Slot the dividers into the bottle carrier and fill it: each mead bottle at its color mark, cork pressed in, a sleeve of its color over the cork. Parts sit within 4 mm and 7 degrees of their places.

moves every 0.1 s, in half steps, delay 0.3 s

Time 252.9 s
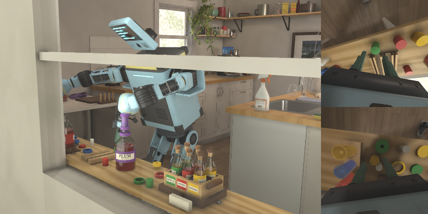C510 R306636824508598519591500458048e373555827 L439636708480598495526500403048e483560645

R500510500
L500500500
hold
hold
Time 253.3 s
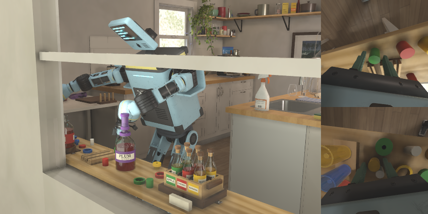C510 R306646824509598519591500458048e372561821 L439646707480598495526500403048e484566647

hold
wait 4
R498500499500500500481 L500500500500500500481
hold
R500500500
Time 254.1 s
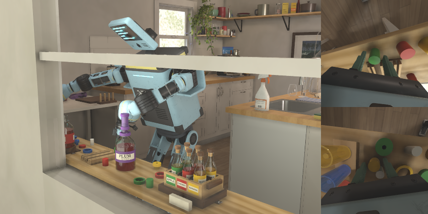C510 R306646824508598519591500458048e372561822 L439646707480598495526500403048e484566647

hold
R504482501 L498482499500502500500
R509452504500502500500 L496452499500504500500
R526434506500506500500 L496424499500508500500
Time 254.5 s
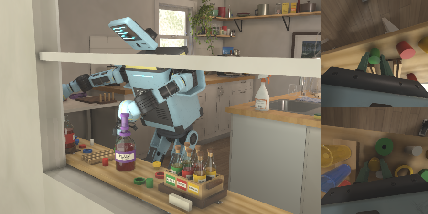C510 R306646824508598519591500458031e372561821 L439646707480598495526500403031e484566647

R548436504500510500500 L496414499500512500500
R567444494500514500500 L494408498500512500500
R578458470501520498500 L493406497500514500500
R581470446499524497500 L493412497498514499500
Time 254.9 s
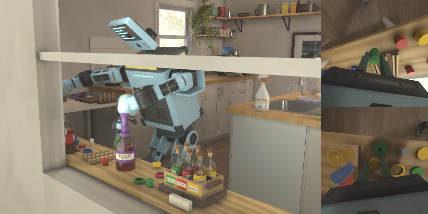C510 R310636825509598519590501455031e374555830 L438634707480598496522500402031e484560645

R578476427499528497500 L493430497500512500500
R571478418501528498500 L497452497500508500500
R564480409501528498500 L499478497
R560480407498528499500 L498494499
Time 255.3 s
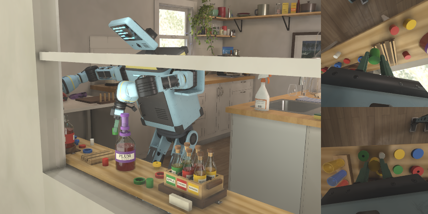C510 R327627817511598517582501442031e381547844 L437615707479598497512500401031e484547642

R556480406498528499500
R554480407499528497500
R550480410499526497500e479500470
R545484423501524498500e481498471
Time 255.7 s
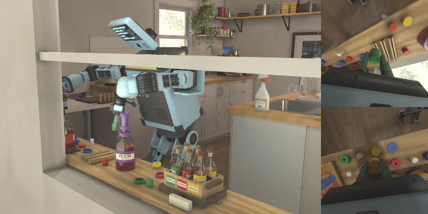C510 R342622796515598514566501425031e381547844 L437611706479598498509500400031e485543642

R535486438500518500500
R525492458498512499500
R510496480498506499500
R502500494
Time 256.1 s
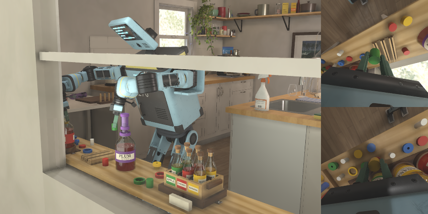C510 R350619780517598512553501415031e378547839 L436611706479598498509500400031e485543642

R500500500
hold
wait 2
B500502500
B500504500
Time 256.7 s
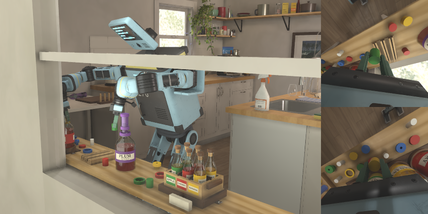C510 R353618776518598510550500413031e377547837 L436611706479598498509500400031e485543642

B500507500
B500510500
B500512500
B500515500
B500518500
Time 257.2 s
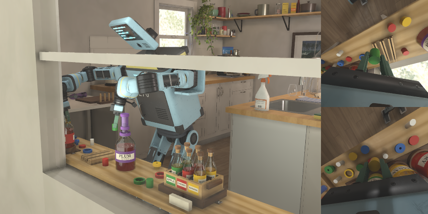C510 R354618775518598510550500414031e379547835 L438611705479598498509500400031e487543640

B500520500
B500522500
B500524500
B500526499
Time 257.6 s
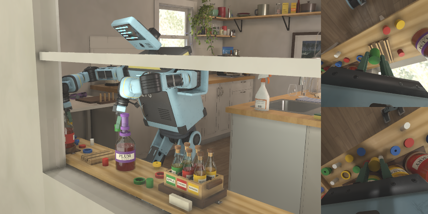C510 R358618771518598510550500413031e383547832 L442611701479598498509500400031e490543636

B500528499
B501531500
B501533500
B500534500
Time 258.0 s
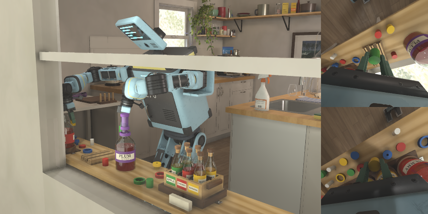C510 R365618764518598510550500413031e390547825 L449611694479598498509500400031e497543629

B500535500
B500536500
B500537500
B500538500
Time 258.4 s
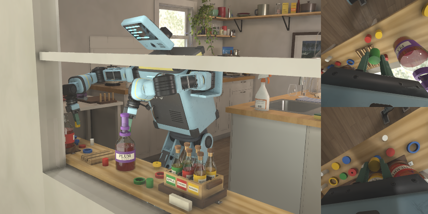C510 R375618754518598510550500413031e399547815 L459611684479598498509500400031e507543619

B500539499
B500540499
B500541500
B501541500
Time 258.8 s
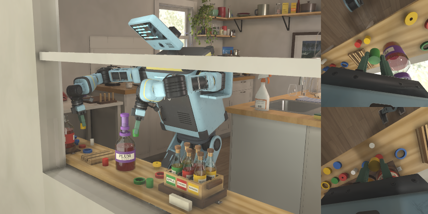C510 R388618741518598510550500413031e414547801 L471611671479598498509500400031e521543605

B501540500
B500540500
B500540500
B500540499
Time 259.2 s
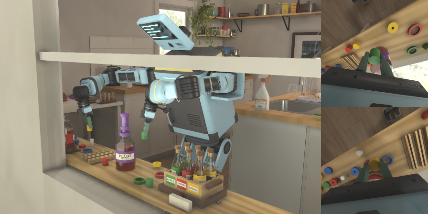C510 R399618731518598510550500413031e423547791 L482611660479598498509500400031e530543595

B500539499
B500538500
B500537500
B500536500
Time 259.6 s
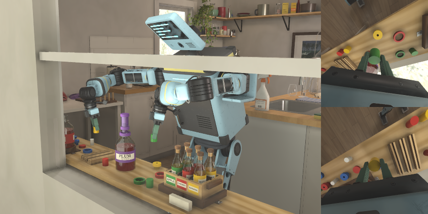C510 R412618717518598510550500413031e438547776 L496611647479598498509500400031e545543580

B500535500
B501533500
B501531500
B500530500
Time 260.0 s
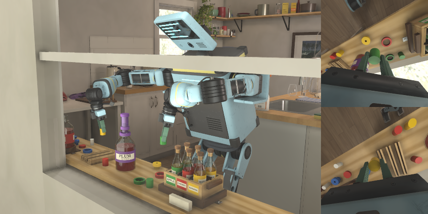C510 R422618707518598510550500413031e447547768 L505611637479598498509500400031e553543572

B500528500
B500525499
B500523499
B500521500
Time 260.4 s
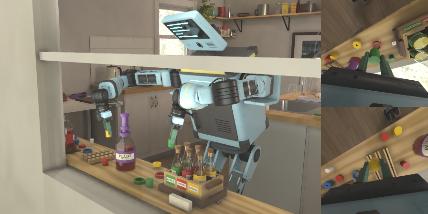C510 R431618697518598510550500413031e456547758 L515611627479598498509500400031e563543562

B500519500
B500516500
B500514500
B500512500
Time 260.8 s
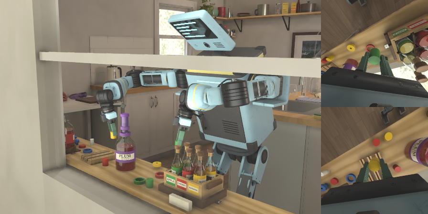C510 R439618689518598510550500413031e465547749 L523611619479598498509500400031e571543553

B500509500
B500506500
hold
hold
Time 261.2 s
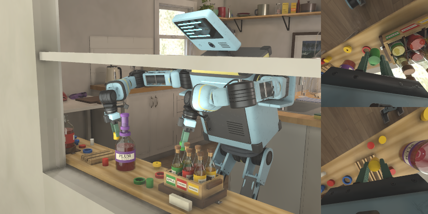C510 R443618686518598510550500413031e468547746 L527611615479598498509500400031e574543550

hold
R519474501 L509470488
R539444500 L519438473
R551424490 L529420460
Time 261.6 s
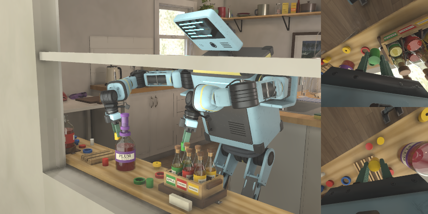C510 R444618685518598510550500413031e469547745 L528611614479598498509500400031e575543549

R561420477 L539420449
R567426462 L546426437
R571438450 L553436426
R575456439 L557444421
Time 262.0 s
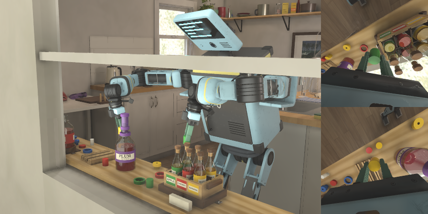C510 R453606683518598510550500413031e471544749 L532598608479598498509500400031e585534542

R578470432 L557448421
R579480426501504498500e468496434 L557450419e613478474
R577488423499510497500e468494423 L557450419
R576492420499514497500 L557450419
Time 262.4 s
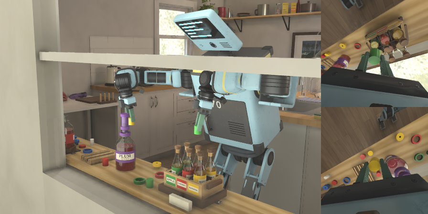C510 R466595674517598510550500413031e468544744 L542585594479598498508500400031e602529535

R575492418501520498500 L559450420
R572492414500522500500 L559450420
R570492414498522499500 L557450419
R568492413499522497500 L554452422
